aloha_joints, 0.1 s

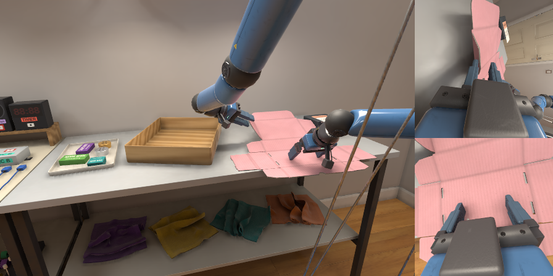R joints -50 -10 94 -39 -59 63, 419 0 761, 69 -1 -72, -1 -100 0, 94. L joints 15 33 38 65 -86 -55, 617 148 844, 16 -89 -42, -51 -44 74, 26. Torso joints 693. Base. Camera -321 458 1121, 93 -13 -34, -15 -99 -3
[0.256, 0.584, 0.658, 1.135, -1.503, -0.953, 0.28, -0.866, -0.172, 1.634, -0.672, -1.028, 1.108, 1.00, 0.693, 0.000, 0.000, 0.000]

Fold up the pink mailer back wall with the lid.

[0.274, 0.500, 0.824, 1.116, -1.448, -0.671, 0.28, -0.849, -0.168, 1.604, -0.642, -1.006, 1.094, 1.00, 0.692, 0.000, 0.000, 0.000]
